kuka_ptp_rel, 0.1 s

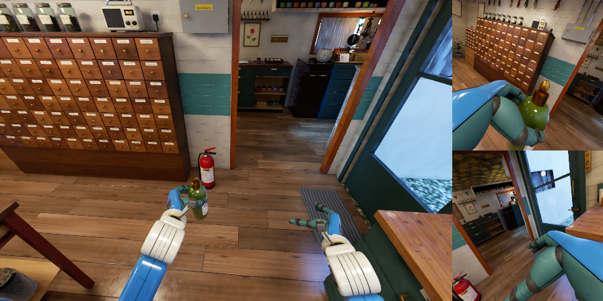R joints -13 17 -10 134 -10 -57 95, 512 -215 969, 69 49 -53, 58 -82 0, 96, tips 15 -12 123, 21 106 124, 4 106 125. L joints -6 10 -19 134 -21 -65 97, 526 150 1002, 71 -49 -50, -57 -82 0, 52, tips 15 -10 124, 21 -76 125, 4 -77 125. Torso joints 666. Base. Head 6 36. Camera 138 10 1473, 81 8 -58, 10 -99 0

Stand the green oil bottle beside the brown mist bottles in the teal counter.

R: PTP_REL {A1 0.06, A2 -0.06, A3 -0.08, A4 -0.02, A5 -0.11, A6 -0.07, A7 -0.01}
L: PTP_REL {A1 -0.01, A2 0.06, A3 0.10, A4 -0.03, A5 0.13, A6 0.05, A7 0.01}
L: GRIP(36.9)
SET_base({forward 12.2, left -0.6, turn_left -0.23})
